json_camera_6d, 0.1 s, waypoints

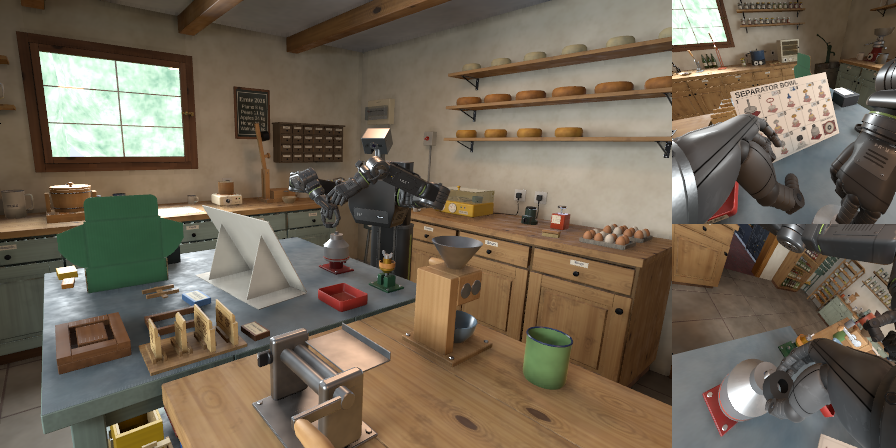R -23 -1 1530, 0 98 21, 86 11 -50, 32, tips 12 16 104, 20 61 105, 6 61 105, -9 36 47, -18 35 42. L -4 -75 1408, -39 69 61, 78 -11 62, 25, tips 13 -13 90, 14 -66 91, 5 -37 62, -8 -34 55, -18 -33 50. Base. Camera 491, 2 -98 -20
{"right": {"position": [-0.023, -0.001, 1.530], "rotation": [0.508, -0.181, 0.842, 0.862, 0.110, -0.496], "gripper": 0.032, "thumb": [0.012, 0.016, 0.104], "index": [0.020, 0.061, 0.105], "middle": [0.006, 0.061, 0.105], "ring": [-0.009, 0.036, 0.047], "little": [-0.018, 0.035, 0.042]}, "left": {"position": [-0.004, -0.075, 1.408], "rotation": [-0.495, -0.714, 0.494, 0.777, -0.111, 0.619], "gripper": 0.025, "thumb": [0.013, -0.013, 0.090], "index": [0.014, -0.066, 0.091], "middle": [0.005, -0.037, 0.062], "ring": [-0.008, -0.034, 0.055], "little": [-0.018, -0.033, 0.050]}, "base": [0.000, 0.000, 0.000]}

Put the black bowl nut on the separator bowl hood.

{"right": {"position": [0.002, 0.006, 1.523], "rotation": [0.379, -0.192, 0.905, 0.925, 0.077, -0.371], "gripper": 0.017, "thumb": [0.014, 0.045, 0.094], "index": [0.018, 0.046, 0.101], "middle": [0.005, 0.047, 0.100], "ring": [-0.008, 0.034, 0.048], "little": [-0.018, 0.035, 0.042]}, "left": {"position": [-0.004, -0.075, 1.408], "rotation": [-0.499, -0.715, 0.490, 0.775, -0.114, 0.622], "gripper": 0.026, "thumb": [0.013, -0.013, 0.091], "index": [0.013, -0.066, 0.092], "middle": [0.005, -0.037, 0.061], "ring": [-0.008, -0.034, 0.055], "little": [-0.017, -0.033, 0.049]}, "base": [0.000, 0.001, 0.000]}
